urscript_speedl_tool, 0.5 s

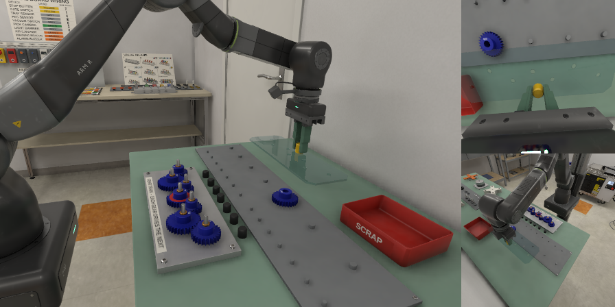R 192 242 705, 0 100 0, -33 0 94, 21. Base. Camera 323, 1 35 93, 100 -3 0

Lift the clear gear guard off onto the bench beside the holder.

speedl(in_tool([-0.088, 0.018, 0.120, 0.00, 0.00, 0.00]), a=5)
rq_move(255)
set_base([0.000, 0.000, 0.000])
